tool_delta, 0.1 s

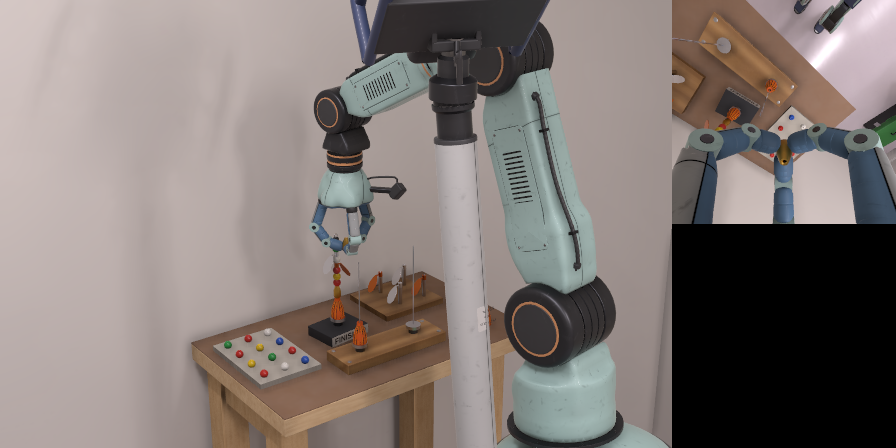R 1 715 1708, 0 100 0, -71 0 -71, 9, tips 0 -12 132, 11 6 132, -11 6 132. Base. Camera 937, -1 36 93, 100 2 0

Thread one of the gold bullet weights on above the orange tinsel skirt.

R499475512500500509491t500502499i495497497m505498497
